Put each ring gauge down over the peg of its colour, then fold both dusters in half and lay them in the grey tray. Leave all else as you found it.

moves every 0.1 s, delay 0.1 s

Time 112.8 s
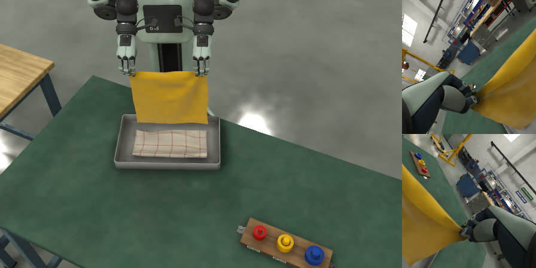C550 R443721490500598479498479402000t513534605i518543606m503540605r489538602e393659565 L497720489500598479502521598000t514469603i518459605m503460606r490462602e547665567

R498530470 L497530470
R498528464 L498529464
R499528463 L499528463
R499529465500500500500 L499529465501500500500
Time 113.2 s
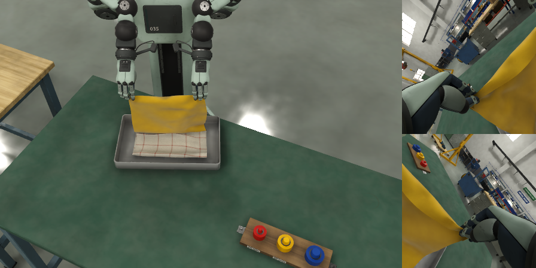C550 R443735476500598480498480402000t513534605i518543606m503540605r489538602e396665554 L496735475500598480502520598000t514469603i518459605m503460606r490462602e544670555

R499531467501500500500 L499531467502500500500
R499533469503500500500 L498533469502500501500e488525471
R499535472503500500500 L498535472503500501500e489527472
R500533483502500500500 L499533483503500500500
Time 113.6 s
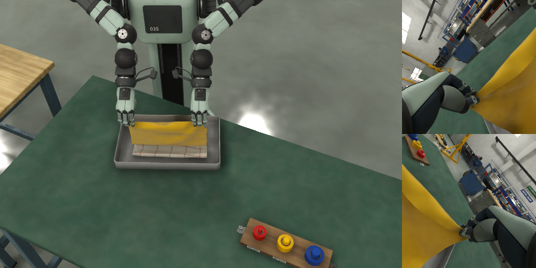C550 R442749461499599484498484401000t513534605i518543606m503540605r489538602e401675541 L496749460500599483502517599000t514469603i518459605m503460606r490462602e538679543

R500530498502500499500 L500530497502500500500
R500527518e495512492 L501527516501500500500
R500526532502500500500 L501526532501500500500
R500523538505500500500 L501523538504500500500
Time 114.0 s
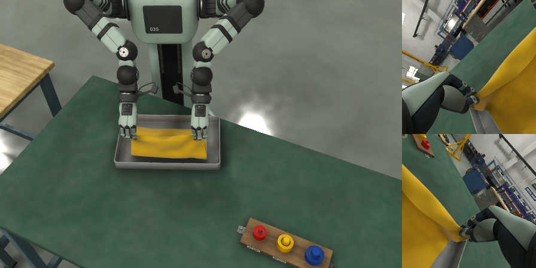C550 R442763463500599487498487401000t513534605i518543606m503540605r489538602e401682535 L496763462500599487502513599000t514469603i518459605m503460606r490462602e537685537

R501519536507500500500 L501520536507500500500
R500514526506500500500 L501514526507499499500
R500508516504500500500 L500507516505500499500
R499503508 L499503508502500500500
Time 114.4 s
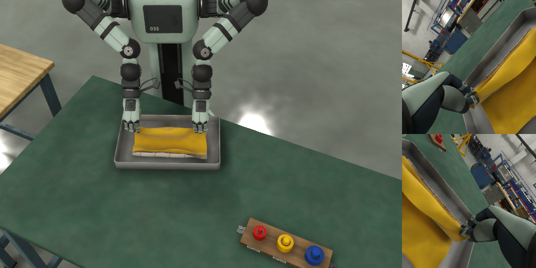C550 R443771476500600495498495400000t513535605i518543606m503540605r489538602e400682536 L496771475500600495502505600000t514469603i518459605m503460606r490462602e540686538

R500501504501499500500 L500501504
hold
hold
hold
R499502506 L500502506
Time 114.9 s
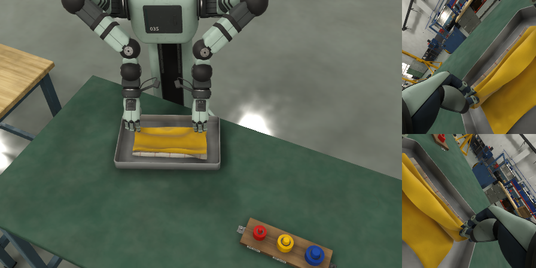C550 R443772478500600496499496400000t513535605i518543606m503540605r489538602e400682536 L496772476500600496502504600000t514469603i518459605m503460606r490462602e541685539

R499505512499501500500 L500505511499501500500
R500509518498501500500 L500509518498501500500
R501512523498501500500 L501513522498501500500e506507498
R500515521497501500500 L500515519497500500500
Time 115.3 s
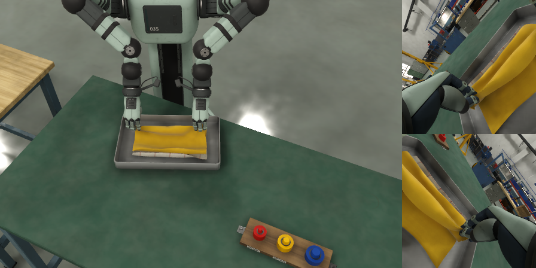C550 R443774482500600495498495400000t513535605i518543606m503540605r489538602e400682536 L496774481500600495503505600000t514469603i518459605m503460606r490462602e542686539

R500516515497500500500 L500516513497500500500
R500514508498500500500 L500515507498500500500
R500512504498500500500 L499511503498500500500
L499506502
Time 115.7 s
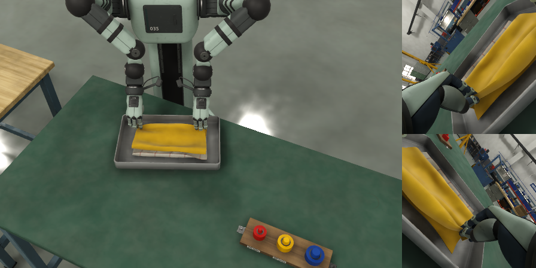C550 R443781488500600491497491400000t513535605i518543606m503540605r489538602e403684534 L496781486500600491503509600000t514469603i518459605m503460606r490462602e543689537

R499502501
hold
hold
R500500501
